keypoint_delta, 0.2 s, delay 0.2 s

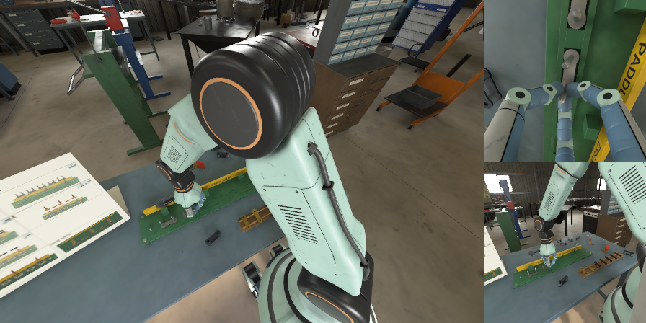R -185 607 244, 1 99 -10, -7 10 99, 3, tips 0 -11 146, 8 5 145, -8 4 145. Base. Head -28 52. Camera 643, 0 79 62, 100 0 0

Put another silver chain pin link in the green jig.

R489505514518493479518496470t500500499i500500500m500500500 B500500500
